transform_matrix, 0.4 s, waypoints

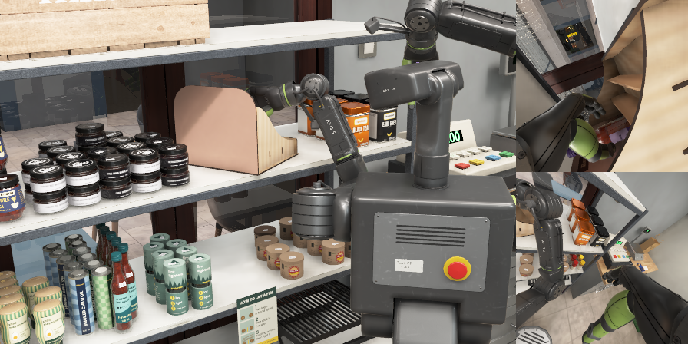R 293 39 525, 0 0 -100, 100 0 0, 96, tips 15 -12 123, 21 106 124, 4 106 125, -13 107 122, -28 104 102. L 392 476 444, -58 73 -37, -78 -62 0, 55, tips 15 -12 124, 23 -81 125, 7 -82 126, -10 -41 65, -21 -40 58. Camera -1145 56 794, 93 22 -29, 22 -97 -3
right matrix: 0.001 1.000 0.000 0.293 1.000 -0.001 0.000 0.039 0.000 0.000 -1.000 0.525; gripper: 0.096; thumb: 0.015 -0.012 0.123; index: 0.021 0.106 0.124; middle: 0.004 0.106 0.125; ring: -0.013 0.107 0.122; little: -0.028 0.104 0.102
left matrix: 0.225 -0.783 -0.579 0.392 -0.290 -0.621 0.728 0.476 -0.930 0.005 -0.367 0.444; gripper: 0.055; thumb: 0.015 -0.012 0.124; index: 0.023 -0.081 0.125; middle: 0.007 -0.082 0.126; ring: -0.010 -0.041 0.065; little: -0.021 -0.040 0.058

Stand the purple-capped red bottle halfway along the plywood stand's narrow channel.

right matrix: 0.001 1.000 0.000 0.294 1.000 -0.001 0.000 0.039 0.000 0.000 -1.000 0.525
left matrix: 0.205 -0.831 -0.516 0.448 -0.311 -0.556 0.771 0.425 -0.928 0.003 -0.373 0.456; index: 0.023 -0.082 0.125; middle: 0.007 -0.083 0.126; ring: -0.010 -0.041 0.067; little: -0.021 -0.040 0.059
